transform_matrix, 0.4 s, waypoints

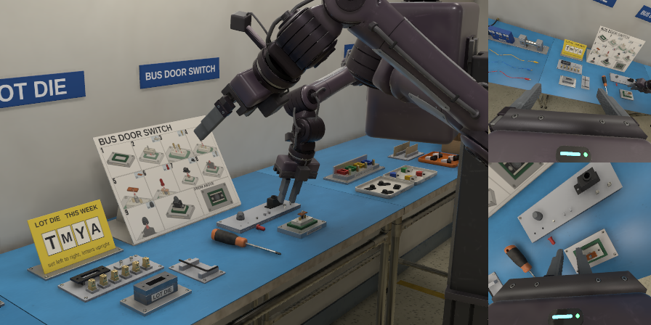R 398 -136 992, 29 -4 -96, -61 -78 -15, 24. L 255 463 1327, 73 -23 -64, -16 -97 16, 110. Base. Camera -199 1287 1510, 44 -86 -26, -89 -46 0
right matrix: 0.736 -0.613 0.288 0.398 -0.630 -0.775 -0.042 -0.136 0.249 -0.151 -0.957 0.992; gripper: 0.024
left matrix: 0.661 -0.159 0.733 0.255 0.015 -0.974 -0.225 0.463 0.750 0.160 -0.642 1.327; gripper: 0.110
base: 0.000 0.000 0.000

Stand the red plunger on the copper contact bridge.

right matrix: 0.058 -0.918 0.393 0.413 -0.994 -0.090 -0.063 -0.126 0.093 -0.387 -0.917 0.991
left matrix: 0.660 -0.160 0.734 0.255 0.014 -0.974 -0.225 0.463 0.751 0.159 -0.641 1.328
